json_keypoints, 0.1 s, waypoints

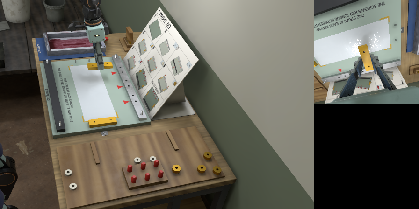R 514 222 104, 14 0 -99, 0 100 0, 29. Base. Camera 241 -1023 943, 32 71 -63, 94 -32 12
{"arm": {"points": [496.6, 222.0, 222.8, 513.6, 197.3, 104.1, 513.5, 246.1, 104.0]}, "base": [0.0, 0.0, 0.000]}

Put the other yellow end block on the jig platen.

{"arm": {"points": [475.5, 281.5, 222.9, 491.6, 271.9, 104.0, 491.5, 291.9, 104.0]}, "base": [0.1, -0.1, 0.000]}
